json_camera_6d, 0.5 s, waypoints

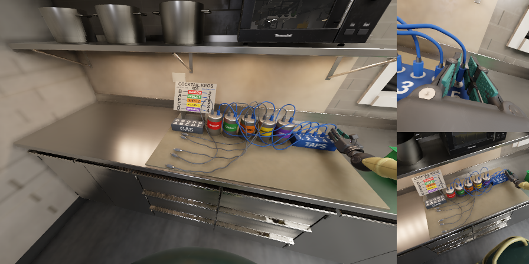R 833 6 806, 20 -59 78, 98 13 -16, 18. Base. Camera 605, 0 -80 -60
{"arm": {"position": [0.833, 0.006, 0.806], "rotation": [0.008, -0.794, -0.608, 0.979, 0.130, -0.157], "gripper": 0.018}, "base": [0.000, 0.000, 0.000]}

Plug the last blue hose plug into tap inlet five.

{"arm": {"position": [0.834, 0.019, 0.816], "rotation": [0.016, -0.806, -0.591, 0.979, 0.134, -0.156], "gripper": 0.000}, "base": [0.000, 0.000, 0.000]}
